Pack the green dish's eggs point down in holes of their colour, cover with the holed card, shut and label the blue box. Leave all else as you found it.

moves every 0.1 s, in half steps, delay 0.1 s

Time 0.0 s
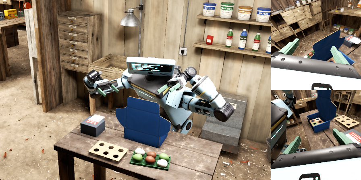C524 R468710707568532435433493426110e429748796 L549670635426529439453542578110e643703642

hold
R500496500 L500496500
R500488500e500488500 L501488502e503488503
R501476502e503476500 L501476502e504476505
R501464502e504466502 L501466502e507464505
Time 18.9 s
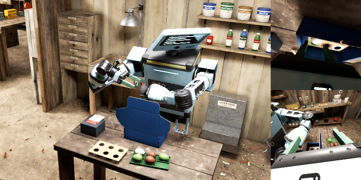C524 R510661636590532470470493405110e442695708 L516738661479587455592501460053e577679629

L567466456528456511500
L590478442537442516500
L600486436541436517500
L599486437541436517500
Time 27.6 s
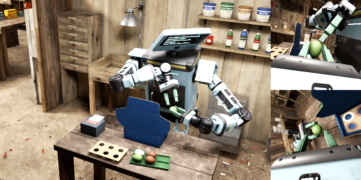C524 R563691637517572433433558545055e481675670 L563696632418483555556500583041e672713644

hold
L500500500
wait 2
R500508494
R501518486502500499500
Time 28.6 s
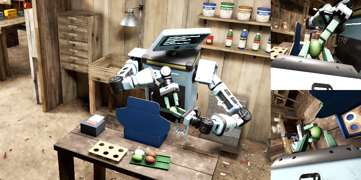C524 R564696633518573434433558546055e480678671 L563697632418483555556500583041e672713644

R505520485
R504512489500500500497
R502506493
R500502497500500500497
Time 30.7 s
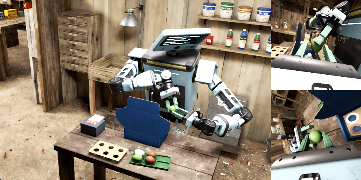C524 R563700631517573434433558546041e480680671 L567698628418484554555500583053e674712645

R419556537518510518500 L475540406493484461500e478464456
R401570535524514522500 L459548393491480452500
R393574531525516523500e442494531 L452552388490478448500
R387568525526520528500e445472528 L449556397488478449500
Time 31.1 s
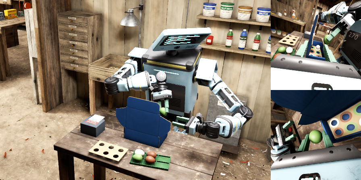C524 R548709638504582442430543557041e471682676 L564706609411508546545490589053e669706637

R380564523526524530500e451454526 L442562407485480452500
R382560522526524530500e458456522 L433572431481486459500
R388554519525524529500e467462520 L422582448477490464500
R409542517519520523500e477476517 L417586458474492467500
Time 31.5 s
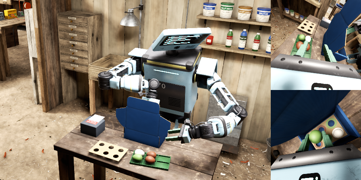C524 R523724643478589460434517573041e460674682 L552719590415541531529487595053e655700626

R438528511514514517500e488480510 L421580462474494470500
R470516507e495488504 L437566472479496476500
R491504502503502503500 L456544482486498483500
L478524493492498491500
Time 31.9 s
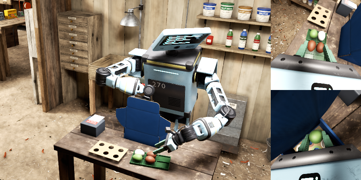C524 R509730646463589473442501581041e457670684 L536735582425563519523498597053e637699620

L493508498
hold
hold
R500512500 L492508499500502500497
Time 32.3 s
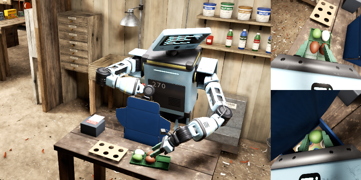C524 R509730646463589473442500581041e457670684 L533738580427567516522500598053e633698620

R497526500 L483516499
R496542498 L477524498500504500500
R496552498 L476528497
R497556500 L480524496
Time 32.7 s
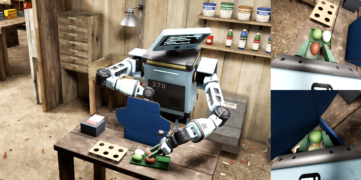C524 R508736646463589473442500581041e457673684 L530741580428567518524500597050e629700620

R500554500 L489516493
R501542502 L495510491
R501530502 L498508491
R500518500 L500512497
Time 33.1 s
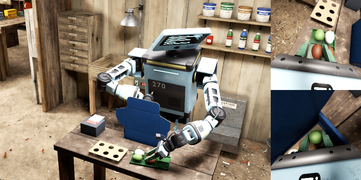C524 R508747646463589473442500581041e458680685 L527745579428567518524500597050e624701620

R499510498502500499507 L501518502
R500504497 L503522503
R500504497500500500500 L504526502499500498497
L503532497
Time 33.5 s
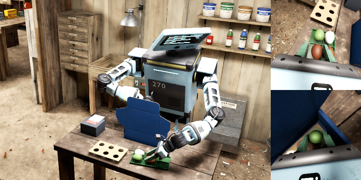C524 R508749646463589474442500581048e458681685 L527746579427566519525499597051e623701621

L499516498
L500506500
hold
L502502499
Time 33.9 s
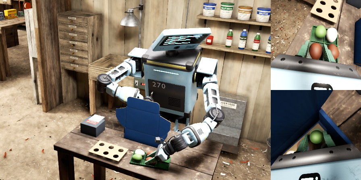C524 R508750646463589474442500581048e458682685 L527750579428567518525500597047e623703621

R500500500 L500502497500500500497
L500504500
L498502501500500500497
L500502500
